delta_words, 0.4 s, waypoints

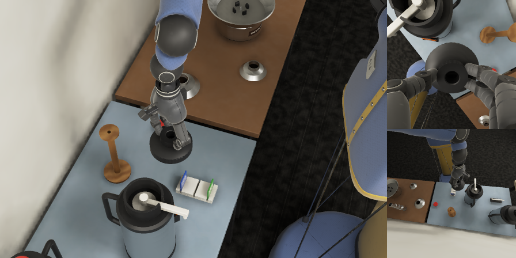R -61 1144 836, 0 100 0, -56 0 83, 45, tips 0 -34 176, 15 32 177, -15 34 177. Base. Camera 1500, 0 80 60, 100 0 0

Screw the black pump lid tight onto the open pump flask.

R left 40 up 16 near 84 ccw 11 close 15t500537485i500474492m500469491 B500500500
